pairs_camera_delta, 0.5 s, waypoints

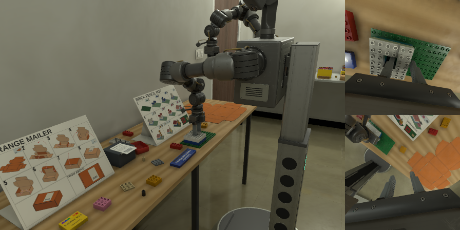R 240 -302 1591, 3 95 32, -35 -29 89, 39. L 143 105 1508, 2 95 32, 54 -28 79, 41. Base. Camera 633, -3 -95 -32

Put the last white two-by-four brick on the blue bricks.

R: position x=+0 y=+0 z=+0 | L: position x=-1 y=-25 z=-8 rotation rx=+0.0 ry=+0.0 rz=-0.1 | base forward=+0 left=+0 turn_left=+0.0
